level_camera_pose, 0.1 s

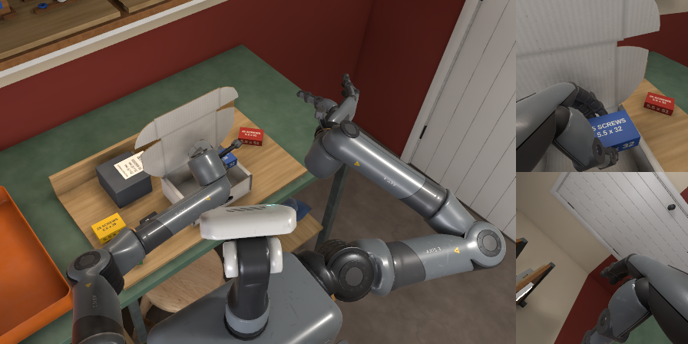R 204 751 914, -40 9 91, 91 -5 40, 96, tips 17 -13 122, 29 106 124, 6 107 125, -18 107 121. L -50 1034 921, 40 85 35, 65 0 -76, 47, tips 16 -15 123, 26 -79 125, 6 -79 124, -13 -42 57. Base. Camera 1167, 5 76 65, 100 -6 0
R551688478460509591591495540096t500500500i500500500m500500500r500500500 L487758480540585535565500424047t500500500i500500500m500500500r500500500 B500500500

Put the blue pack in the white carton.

L488764480540585534565500424032t501486498i499508499m500506499
